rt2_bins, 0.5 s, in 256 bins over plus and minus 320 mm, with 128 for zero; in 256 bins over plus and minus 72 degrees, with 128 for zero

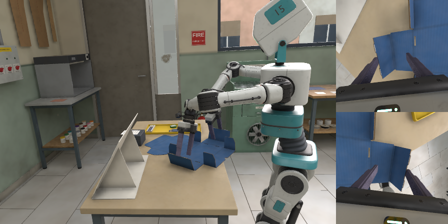R 415 -83 866, -6 -32 -94, -17 -93 33, 91. L 484 283 870, 6 33 -94, -17 -93 -33, 91. Base. Camera -13 1341 1427, 46 -85 -27, -88 -47 -5

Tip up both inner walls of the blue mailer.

0 129 132 129 126 129 128 76 127 124 128 131 127 128 76 128 128 128
